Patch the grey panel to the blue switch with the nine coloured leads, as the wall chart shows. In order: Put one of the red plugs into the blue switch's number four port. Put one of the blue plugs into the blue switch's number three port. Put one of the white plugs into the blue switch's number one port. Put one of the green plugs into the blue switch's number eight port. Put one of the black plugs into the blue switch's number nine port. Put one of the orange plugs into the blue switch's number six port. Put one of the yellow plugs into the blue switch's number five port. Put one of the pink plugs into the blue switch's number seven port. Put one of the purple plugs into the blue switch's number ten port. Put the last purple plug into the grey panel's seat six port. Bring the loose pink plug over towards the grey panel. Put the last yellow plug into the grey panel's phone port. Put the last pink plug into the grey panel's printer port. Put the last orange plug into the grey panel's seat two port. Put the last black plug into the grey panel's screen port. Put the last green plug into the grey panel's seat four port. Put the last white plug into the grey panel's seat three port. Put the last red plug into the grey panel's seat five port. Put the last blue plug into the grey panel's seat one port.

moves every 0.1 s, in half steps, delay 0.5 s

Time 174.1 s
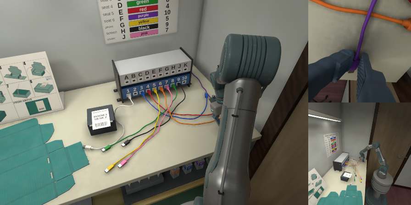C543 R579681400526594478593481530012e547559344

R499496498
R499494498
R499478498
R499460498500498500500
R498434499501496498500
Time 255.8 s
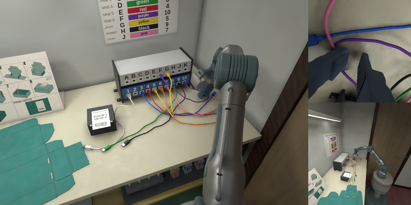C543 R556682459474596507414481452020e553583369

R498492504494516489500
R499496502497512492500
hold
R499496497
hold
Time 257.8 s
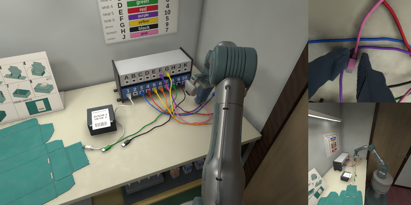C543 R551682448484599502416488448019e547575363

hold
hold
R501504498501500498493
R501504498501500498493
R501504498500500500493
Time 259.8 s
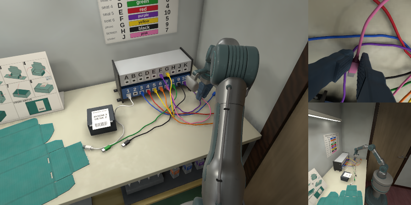C543 R552676448484599502415488448013e547573361

R456410525504512504500
R438438537505514504500
R433492547505512504500
R440536546505510504500
R456550541503508503500
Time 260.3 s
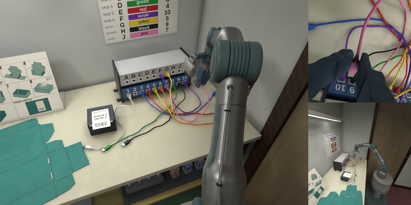C543 R548653450482598507412487455013e545567355

R469540531503506503500
R481526523
R489514520
R494504513
hold
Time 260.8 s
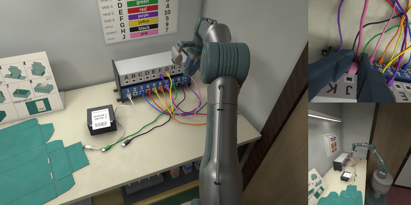C543 R533649461480597512408485464013e540570359

hold
hold
R497494501495500503500
R497490503489500502500
R496494505491498503500
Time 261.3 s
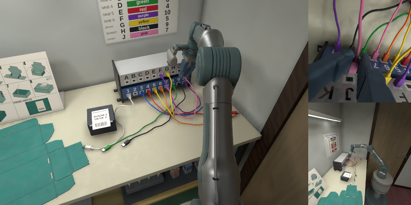C543 R530654467479597513407485466013e538576365

R494496506
R494496506500500500500
R494496504
R497498503
hold
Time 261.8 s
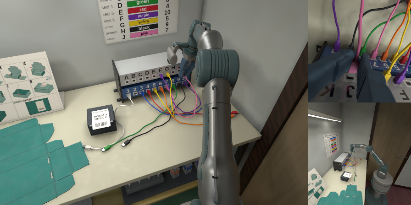C543 R529653468478597508408482467013e539579367

hold
R495498509
R492498516
R490500524504500501500
R488502530
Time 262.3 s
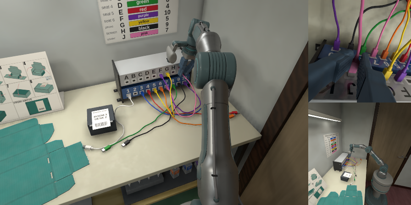C543 R529653469478597507408481466013e538582370

R490502524506502502500
hold
R495500509
R497500503503500499500
R501500498
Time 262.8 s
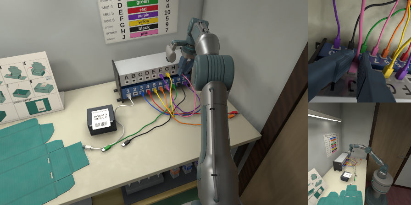C543 R528653471478597506408481466013e538586372

R500498494
R500498494
R500498494
R500498494498500499500
hold
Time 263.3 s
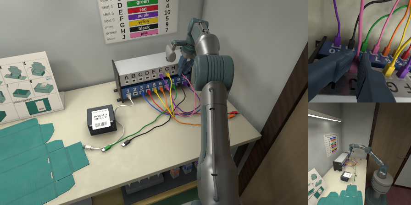C543 R528653472477597508408481466013e538586373

hold
R500498494498500499510
R500498494498500499503
R500496494
R499482496
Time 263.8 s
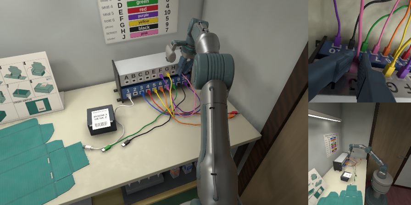C543 R528653472477597508408481466013e538584372

R503468492
R516458478500508500500
R533458463500520500520
R548468448500530500500
R555482440500536500500
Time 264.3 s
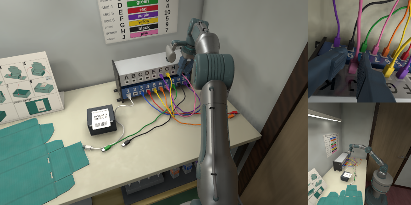C543 R528653471477597507408481467023e538584372

R559494438498538500500
R562496439498538498500
R563500443498540498500
R563502443498540500500
R565504444498538500500
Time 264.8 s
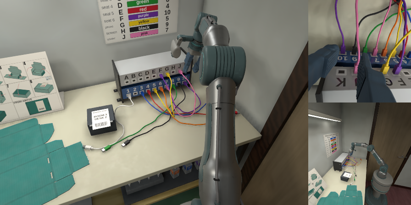C543 R536644463479597511404481482039e541575363

R566504444498538500500
R567506445498540499500
R566508445499540498500
R562514446499538498500
R559520448498538501500
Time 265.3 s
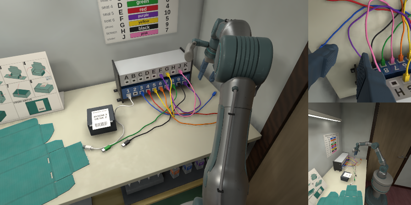C543 R553645448484597516403481517039e545561348

R553530453498540501500
R550536456499540498500
R544544459499538498500
R541552462499538501500
R537560466499538501500
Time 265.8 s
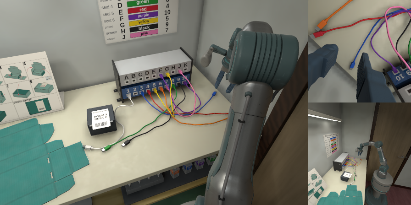C543 R570648434490597520416481551039e549555336

R532560470498536499500
R523548477499528497500
R515532483500518500500
R506514489500508500500
hold
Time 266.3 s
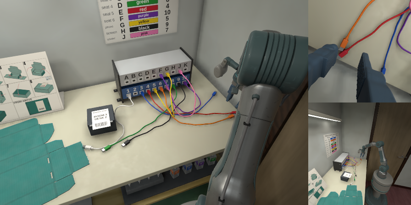C543 R583661424496598522440481577039e552553332

hold
R498496499
R498498499500500500483
R496508503
R492522507500502500500
